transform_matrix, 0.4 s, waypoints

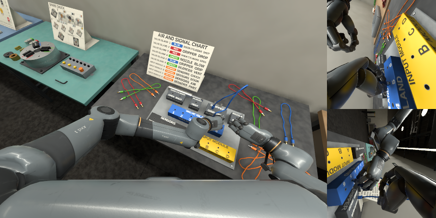R 384 -331 180, 84 3 -54, 21 90 38, 0, tips 17 39 106, 24 50 109, 6 44 68, -13 41 61. L 436 -253 86, 61 -7 -79, 1 100 -8, 6, tips 16 -34 124, 24 -56 124, 6 -58 124, -15 -77 121. Base. Head 0 57. Camera 119 1 714, 54 0 -84, 0 -100 0
right matrix: -0.496 0.212 0.842 0.384 0.437 0.899 0.031 -0.331 -0.750 0.384 -0.538 0.180; gripper: 0.000; thumb: 0.017 0.039 0.106; index: 0.024 0.050 0.109; middle: 0.006 0.044 0.068; ring: -0.013 0.041 0.061
left matrix: -0.793 0.011 0.609 0.436 -0.043 0.996 -0.073 -0.253 -0.607 -0.084 -0.790 0.086; gripper: 0.006; thumb: 0.016 -0.034 0.124; index: 0.024 -0.056 0.124; middle: 0.006 -0.058 0.124; ring: -0.015 -0.077 0.121
base: 0.000 0.000 0.000
head: -0.001 0.999

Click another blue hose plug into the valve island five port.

right matrix: -0.496 0.212 0.842 0.385 0.438 0.898 0.032 -0.332 -0.750 0.384 -0.539 0.179; thumb: 0.018 0.039 0.106; index: 0.024 0.048 0.107; middle: 0.006 0.044 0.069; ring: -0.014 0.042 0.060
left matrix: -0.762 -0.007 0.647 0.435 -0.032 0.999 -0.027 -0.256 -0.647 -0.042 -0.762 0.076; gripper: 0.000; thumb: 0.020 -0.056 0.117; index: 0.023 -0.045 0.120; middle: 0.006 -0.046 0.118
